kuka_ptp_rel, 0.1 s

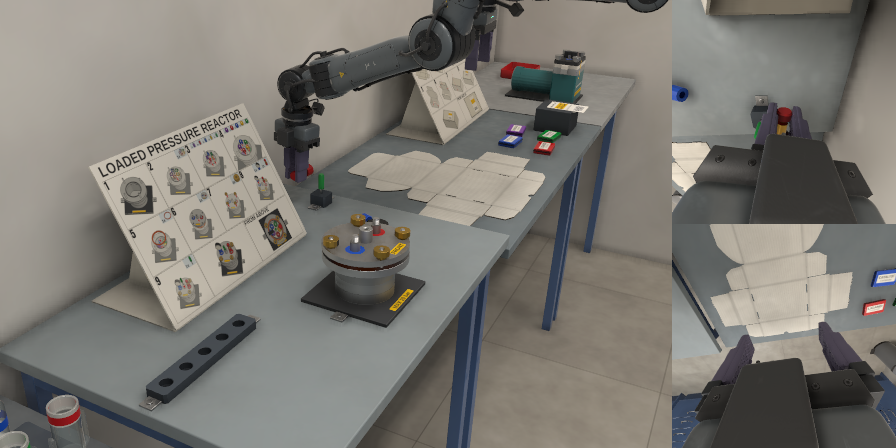R joints -40 12 -7 138 32 -98 -18, 201 -270 1099, 0 0 -100, 0 -100 0, 94. L joints 10 -5 -10 63 12 -71 76, 466 163 900, 3 1 -100, 97 -22 3, 20. Torso joints 727. Base. Camera -321 1489 1510, 41 -80 -43, -89 -46 1

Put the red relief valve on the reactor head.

R: PTP_REL {A1 0.08, A2 0.06, A3 -0.01, A4 0.05, A5 -0.02, A6 -0.11, A7 0.07}
L: PTP_REL {A1 -5.39, A2 2.48, A3 -0.99, A4 8.04, A5 -1.12, A6 1.63, A7 -1.33}
L: GRIP(0.0)
